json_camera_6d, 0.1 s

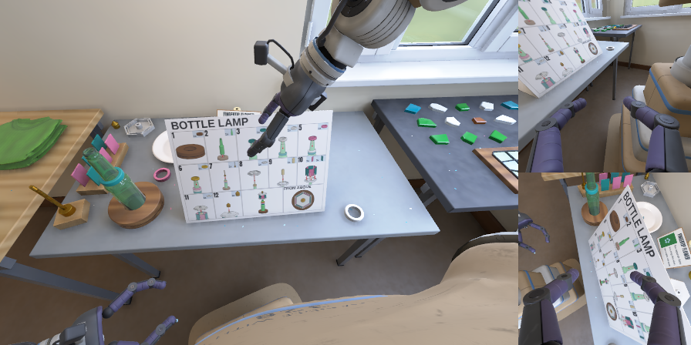R 0 -76 392, -53 44 72, 20 -76 61, 78, tips 0 -47 146, 0 47 146. L -197 269 416, 80 -16 57, 52 67 -53, 55, tips 0 36 146, 0 -36 147. Base. Head -21 51. Camera 570, 0 -63 -78
{"right": {"position": [0.000, -0.076, 0.392], "rotation": [-0.824, -0.473, -0.311, 0.205, -0.762, 0.614], "gripper": 0.078, "thumb": [0.000, -0.047, 0.146], "index": [0.000, 0.047, 0.146]}, "left": {"position": [-0.197, 0.269, 0.416], "rotation": [0.297, -0.724, -0.623, 0.515, 0.671, -0.533], "gripper": 0.055, "thumb": [0.000, 0.036, 0.146], "index": [0.000, -0.036, 0.147]}, "base": [0.000, 0.000, 0.000], "head": [-0.374, 0.891]}

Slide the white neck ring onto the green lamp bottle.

{"right": {"position": [0.001, -0.076, 0.391], "rotation": [-0.825, -0.472, -0.311, 0.205, -0.763, 0.613], "gripper": 0.078, "thumb": [0.000, -0.048, 0.146], "index": [0.000, 0.047, 0.146]}, "left": {"position": [-0.196, 0.269, 0.415], "rotation": [0.297, -0.723, -0.624, 0.515, 0.671, -0.533], "gripper": 0.055, "thumb": [0.000, 0.036, 0.146], "index": [0.000, -0.036, 0.147]}, "base": [-0.034, -0.014, -0.113], "head": [-0.374, 0.891]}
